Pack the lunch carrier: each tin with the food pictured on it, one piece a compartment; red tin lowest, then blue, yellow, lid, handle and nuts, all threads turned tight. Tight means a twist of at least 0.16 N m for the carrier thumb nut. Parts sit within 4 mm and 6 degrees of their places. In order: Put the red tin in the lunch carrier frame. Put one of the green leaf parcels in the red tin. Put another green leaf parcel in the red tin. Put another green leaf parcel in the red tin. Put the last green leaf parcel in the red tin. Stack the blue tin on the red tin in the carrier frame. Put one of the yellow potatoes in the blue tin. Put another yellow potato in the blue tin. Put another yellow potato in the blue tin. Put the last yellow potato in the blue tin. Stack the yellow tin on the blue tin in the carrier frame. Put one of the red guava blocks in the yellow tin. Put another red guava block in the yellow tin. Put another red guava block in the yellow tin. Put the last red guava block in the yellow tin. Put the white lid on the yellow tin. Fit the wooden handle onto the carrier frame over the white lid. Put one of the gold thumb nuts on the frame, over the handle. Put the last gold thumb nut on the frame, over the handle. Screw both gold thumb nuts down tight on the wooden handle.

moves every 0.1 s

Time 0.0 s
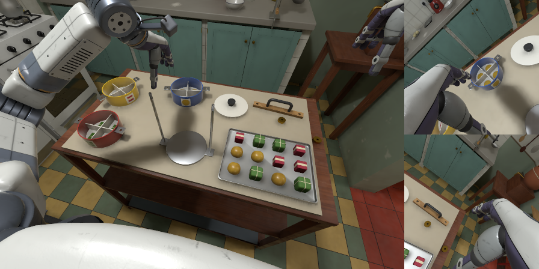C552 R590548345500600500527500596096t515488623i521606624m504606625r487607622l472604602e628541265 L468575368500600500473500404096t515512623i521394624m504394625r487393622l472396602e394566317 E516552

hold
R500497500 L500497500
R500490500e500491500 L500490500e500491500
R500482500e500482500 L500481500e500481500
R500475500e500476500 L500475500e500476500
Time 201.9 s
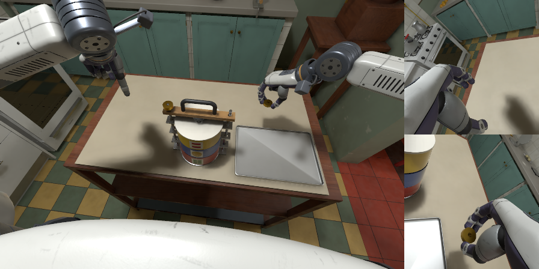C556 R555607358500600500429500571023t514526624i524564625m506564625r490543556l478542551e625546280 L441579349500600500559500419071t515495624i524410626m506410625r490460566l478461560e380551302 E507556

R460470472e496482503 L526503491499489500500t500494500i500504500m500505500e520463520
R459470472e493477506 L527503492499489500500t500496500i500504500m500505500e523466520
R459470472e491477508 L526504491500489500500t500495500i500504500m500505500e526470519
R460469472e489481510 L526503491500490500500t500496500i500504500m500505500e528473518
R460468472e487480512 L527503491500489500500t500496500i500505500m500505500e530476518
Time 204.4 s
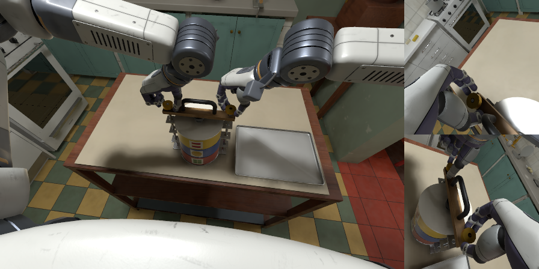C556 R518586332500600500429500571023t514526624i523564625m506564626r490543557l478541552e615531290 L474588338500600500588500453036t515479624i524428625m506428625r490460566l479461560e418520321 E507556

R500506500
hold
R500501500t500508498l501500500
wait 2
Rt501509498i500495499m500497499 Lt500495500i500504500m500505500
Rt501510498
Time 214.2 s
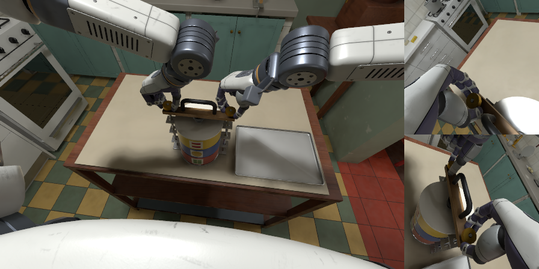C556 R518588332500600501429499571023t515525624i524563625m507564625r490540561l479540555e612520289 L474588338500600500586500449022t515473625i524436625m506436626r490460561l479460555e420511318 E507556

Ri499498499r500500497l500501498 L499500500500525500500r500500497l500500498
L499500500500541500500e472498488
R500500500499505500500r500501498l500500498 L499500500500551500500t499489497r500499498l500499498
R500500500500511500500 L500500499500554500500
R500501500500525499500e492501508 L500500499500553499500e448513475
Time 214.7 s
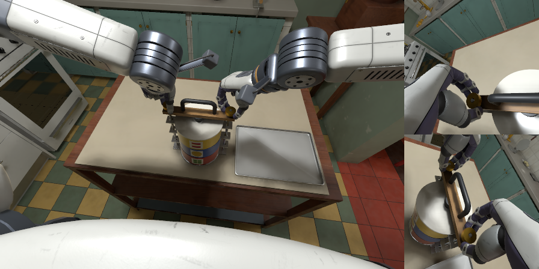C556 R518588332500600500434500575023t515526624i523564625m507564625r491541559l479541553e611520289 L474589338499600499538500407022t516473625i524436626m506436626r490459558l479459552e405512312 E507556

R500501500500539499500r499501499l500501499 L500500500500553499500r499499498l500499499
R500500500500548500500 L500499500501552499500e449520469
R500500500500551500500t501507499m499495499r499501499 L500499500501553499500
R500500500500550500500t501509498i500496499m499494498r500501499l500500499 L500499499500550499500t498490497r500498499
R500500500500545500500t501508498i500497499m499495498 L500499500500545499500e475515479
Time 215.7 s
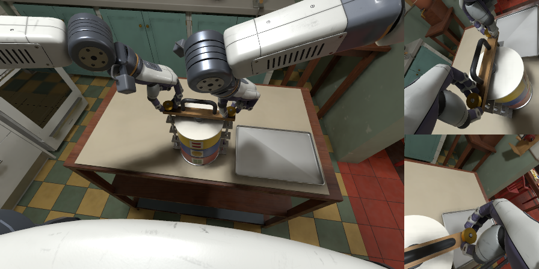C556 R518588332500600500583500556023t515526624i524563625m506564626r490543556l478541551e576513306 L474589337500600500414500449023t516474624i524436625m506435626r490457556l478458551e378526295 E507556

R500500499499542500500t500502500i500499500m500498500e472499506 Lt500503500i500497500m500497500
R499500499500527500500t500499500i500501500m500501500e480492500 L500499500t500504500i500495500m500495500
R500500500500509500500t500497500i500503500m500502500 Lt499505500i500493500m500494500r500502504l500501501
R500500500500493500500t500495500i500505500m500504500 Li500495500l501503503
R500501500500474500500t500497500e512494495 Lt500501500r500502507l501502505
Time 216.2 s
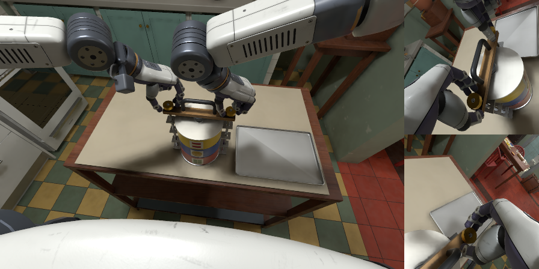C556 R518588332500600500594500535030t515522624i524567625m507567626r490543556l478541551e568511307 L474588338500600500414500449035t515479624i524429626m506428626r490459559l479460553e378526295 E507556

R500500500500458500500t500499500i500503500m500505500r500499501l500499501 Lt500499500m500500499l500501503
R501500500500449500500i500502500m500504499r500500503l501498503e537500491 L500500500500495500500l500500502
R500500500500447501500i500502500r500498506l501498505 L500500500500488500500r500500502l500500502
R500500500500451501500r500499503 L501501499500477500500r500500502e502502503
R500500500500455500500r500497504 L501501499499467501500r500500502e504511510
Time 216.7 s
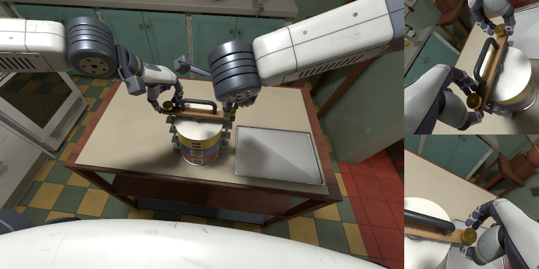C556 R518589332500600500535500594034t515522624i524571625m507572625r490541561l479539556e585511302 L474589337500600500428500431034t515478624i524428626m506429625r490460565l478461557e378525295 E507556

R500500500500456500500r500498503l500500502e541506482 L500501500499459501500r500500502l501500502e510514518
R500500500500453500500r500499504 L499500501500453500500
R500500500500450500500r500500502l500500502 L500500501501449500500
R501500500500450501500r500500502e540515477 L501500500500449500500l500500501
R502500500500453501500t500504500i500496500m500496500r500501501l500500502 L502500500500451501500e547481532
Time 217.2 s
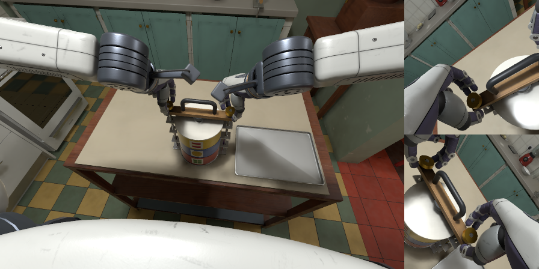C556 R518588332501600500454500589034t515522624i524571625m507572625r490540565l478539558e605517293 L474588338501600500501500400034t515478624i524428626m506429625r490460566l479461559e389526307 E507556

R501499501500463501500t500505500i500495500m500495500 L500500500499449501500
R499500501500476501500 L499500500500447501500t500495500i500506500m500504500e552487528
R499500501500488501500t500504500i500495500m500495500 L499501500499447501500e552479519
Rt500499500i500495500m500495500 L499501500499448501500t500495500i500506500m500504500e551470510
Ri500495500m500495500 L499500500499458501500t500496500i500506500m500504500
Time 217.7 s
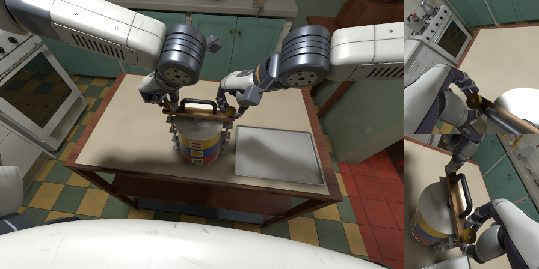C556 R518588332500600501429499570025t515525625i524564626m507565625r490541566l478539560e612519289 L474588338501600500574500433026t515474625i524434626m506433625r490460566l479461560e414516318 E507556

Rt500502500i499499500m499500500 L500499500500474501500t500501500i500506500m500504500
Rt500507499i499497499m500498499r500500499l501500499 L499500500499492501500i500501499m500504500
Rt501511498i498495498m500496498r500500497l501500497 L499500500499508500500m500505500
Rt501512497i499495498m500496498 L500500499500528500500t502493499i499504499m500500499
R500500500500501500500i499494498m500495498r500500497 L501500500500544499500t501488498i499507499m500501499r500500497l500500498
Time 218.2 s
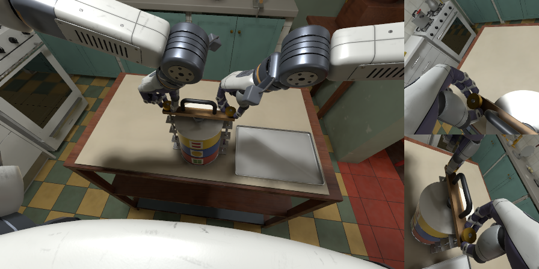C556 R518588332499600500429499571023t515527624i524564625m506564625r490540563l479539557e612519289 L474588338500600500572500431023t515474625i524436626m506436625r490460566l479461560e416514318 E507556

R500500500500506500500r500500497l501501497 L500500500500552500500t500490498l501500497
R500500500500513499500 L500500500500554500500r500500497e451509478
R500501500499527499500r500500497e490504511 L500500500500552500500m500502499r500500497l501499497
R500501500499541499500r500500497l500500498 L501500499500552499500t500491498i498508498m500503499r500500497
R500500500500550500500 L500500499500552499500t501490498r500500497l500500498e452520468
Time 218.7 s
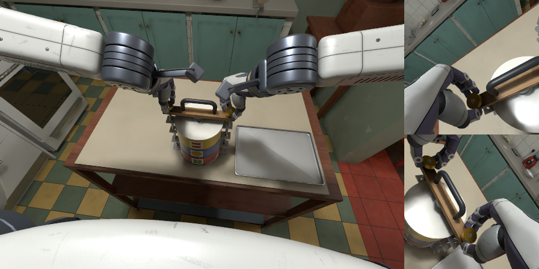C556 R518588332500600499466501594022t514527624i524564625m507564625r490540559l479540553e608520292 L474588338500600500488500401022t514473624i524436626m506436625r490460561l479460555e392520307 E507556

R500500500501552500500t502510498r500501497l500500498 L500500499500551499500t501489498r500500497l500500498
R500500500501549500500 L500500499500548499500i499509498l500500498
R500500500500545500500e456490520 L500500500500545499500m500504499r500499497l500499498
R500500500499544499500t503511498i499494499r499501499l500501499e455486516 L500500500500541499500l500499498
R500500500499547499500e453487514 L500500500500531500500
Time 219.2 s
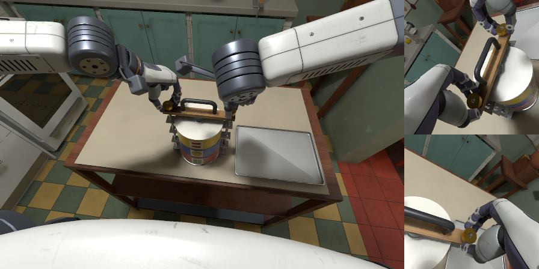C556 R518588332499600500538500592022t513526624i524563625m507564625r490541557l479540552e588514303 L474588338500600500426500433022t514473625i524436626m506436625r490459558l479459552e378528295 E507556

R500500500500552499500 L500500500500521500500t501493498i499506498m500502499
R500500500500553500500r500502499l500501499e460501513 L500500500500510500500t500498500i500502500m500501500l500500501
R500500499500551500500t503508498i499496499m499497499r500501499l500501500e465499509 Lt500501500i500499500m500499500r500500501
R500500499500538500500t501502500i500499500m500499500r500499500l500500501e474496504 Lt500503500i500496500m500496500
R499500500499522500500t500499500i500501500m500501500r500499501l500499501e483492499 Lt500505500i499493500m500494500l500501501
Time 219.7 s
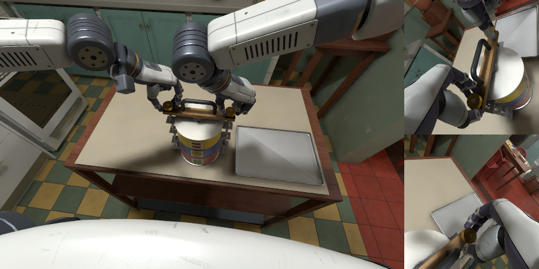C556 R518589332500600501595500530024t514526625i524564626m506565625r490542556l478541551e569512308 L474589338500600500414500449027t514476625i525434626m506434625r490459558l478459553e377529295 E507556

R500500500499504500500t500496500i500503500m501503500e491488495 Lt501506500i499491499m500492500r500502503l500500502
R500501500500488500500t500495500i500506500m500505500e500488494 Lt501502500i499495499m500496500r500502503l500500503
R500501500500468500500t501495500i500507500m500506500r500499504l501499503 Lr500500506l500500503
R500500500499454500500t501499500e530500493 L500500500500499500500i500501500l500500503
R501500500499448500500i500502500 L501501500500493500500
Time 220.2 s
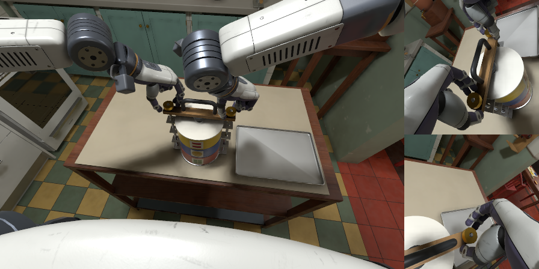C556 R518588332500600500573500568036t514521624i524572626m507571625r490541560l478540554e573508305 L474588338500600500415500447035t514479625i524428626m506428625r491460564l478460557e378529295 E507556

R501500500500448501500t501501500r500499505l501498503 L501500500500485500500t501499500r500500502l500500502
R500500500500451501500i500499499l501498503e543502485 L500500499500473501500l501501502e503502505
R500500499500454500500r500500504 L500500499500463501500e506512513
R500500500500454500500r500500502l500500502 L500500500500455500500l501501501
R500500500500451500500e547514479 L500501501500450500500
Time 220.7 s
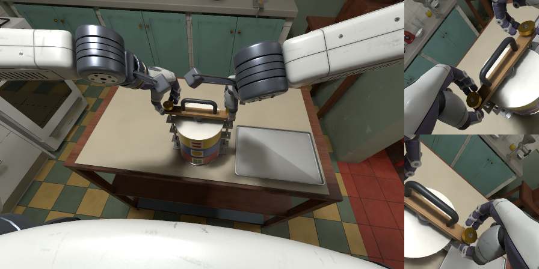C556 R518588332501600500498500600035t515522624i524571625m507572625r490540565l479538558e595511298 L474588338500600500457500410034t515478625i524429626m506428625r491460566l479461559e381532300 E507556

R501500500500449501500r500500501l500501501 L501500501500449500500
R501500500500450501500l500501501e537514479 L502500500500450500500
R501500500500457501500t500505500i500496500m500495500 L501500500500451501500
R499500501500470501500 L499500500499449501500
R499500501500482501500t500505500m500495500 L498501500499447501500t500493500i500506500m500505500e552481524
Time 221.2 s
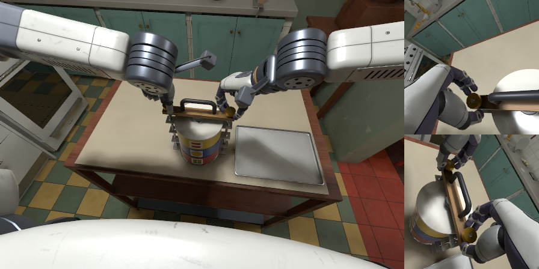C556 R518589332500600500435500576028t515525625i524568625m507568625r490540566l479539559e610517289 L474588338501600500535500406034t515478625i524429626m506428625r491460566l479461559e400526315 E507556

R500500501500492501500t500505500i500496500m500495500 L499501500499447501500e555462513
R501500501500497500500t500501500m500495500 L500500500500451502500i500506500m500505500e551455504
Rt500501499i500496500m500495500 L500499500500464501500t501499499i500506500m500505500e535470499
Ri500496500m500499499 L499500501499479500500i500504500m500505500e519484498
R499501501t500506499i499499500m499497499 L498500501499491500500t501495499i500503499m500502499
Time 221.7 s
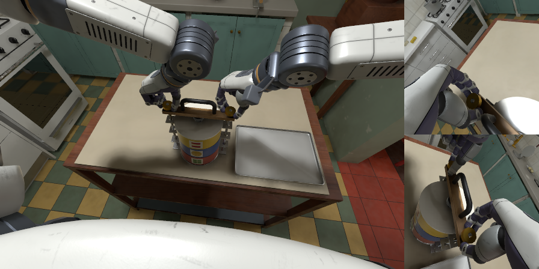C556 R518588332500600500429500570024t516524624i524563625m507564626r490540566l479539559e611518289 L474588338500600500588500452024t514475625i524437626m506435626r491460566l479461559e420511318 E507556

Rt500512498i499499499m499496498r500500498l500501498 Lt501489498i499502498m500502498r499500499l500500499
Rt500512498r500500497l501500497 Lt501484497i499503499m500502498r500500497l500500497
R500500500l501500497 Lt501486497i499504499m500503499
Rt500508498i499497499r500500497l501501498 L499500500t501489497m500505498r500500497
Rt500509498i499496499m500495498r500500497l500500498 L499500500500505500500i499506498r500500497l501499498
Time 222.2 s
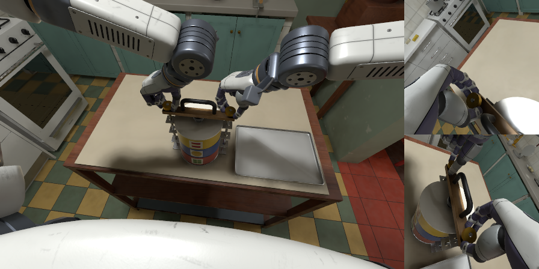C556 R518588332500600500429500571023t516527625i524565625m506565625r490540563l479539556e611518289 L474588338500600500588500453022t515472625i524435626m506434625r491460563l479461556e421511318 E507556

Rt500510497m500494498l500500498 L499500500500512500500l501499498
Rt500511497r500500497l500500498 L499500500500527500500t500489497r500500497l501499498
Rl500501498 L499500500500542500500m500504499r500500497l500500498e469499488
R499500501500505500500t499510498r500501497l500501498 L499500500500552499500
R499500501500512500500t499511497l500501498 L499500500500554499500r500499498l500500498e450507478
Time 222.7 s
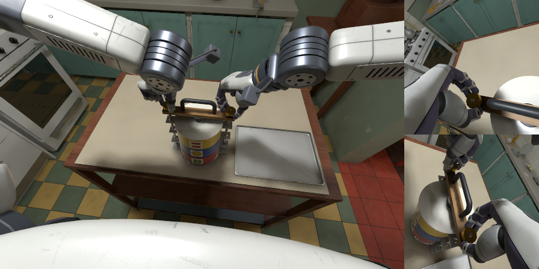C556 R518589332500600500432500574022t515527624i523564625m506564625r490541558l479541553e611518289 L474589338500600500544500410022t516472624i524436625m506435625r491460558l479460553e410511314 E507556

R500500500500526500500l500501498e491501508 L500500500500554500500
R500500500500540500500r499501498 L500500500500552500500
R500500501500550500500t501510498l500501499 L500500500500552500500t498489498r499499499l500499499
R500500501500552500500t501507499i500498500m500495499r500502499 L500499500500551499500e456522470
R500500501500549500500t501509498m500495498 L500499500500549499500
